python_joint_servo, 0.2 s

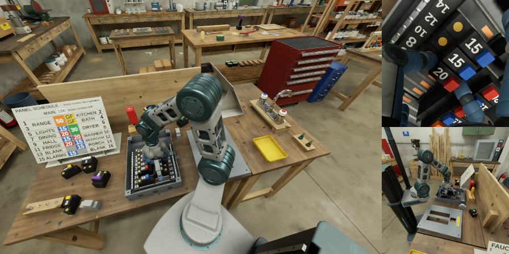R joints 63 -84 10 130 0 40 -41, 408 -39 85, 0 1 -100, 46 89 1, 33, tips 0 -26 156, 98 0 155, 0 26 156, -98 0 155. Torso joints 575. Base. Head -43 46. Camera -3 108 748, 51 -48 -72, -68 -73 0
arm.servo_j([1.099, -1.471, 0.167, 2.263, -0.007, 0.706, -0.716])
arm.gripper.move(0.033)
arm.move_thumb(0.000, -0.026, 0.156)
arm.move_index(0.098, 0.000, 0.155)
arm.move_middle(0.000, 0.026, 0.156)
arm.move_ring(-0.098, 0.000, 0.155)
torso.move(0.575)
base.move(0.000, 0.000, 0.000)
head.move(-0.751, 0.799)

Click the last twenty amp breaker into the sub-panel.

arm.servo_j([1.093, -1.462, 0.216, 2.273, -0.009, 0.649, -0.720])
arm.gripper.move(0.018)
arm.move_thumb(0.000, 0.005, 0.137)
arm.move_middle(0.000, -0.020, 0.121)
torso.move(0.574)
head.move(-0.749, 0.799)
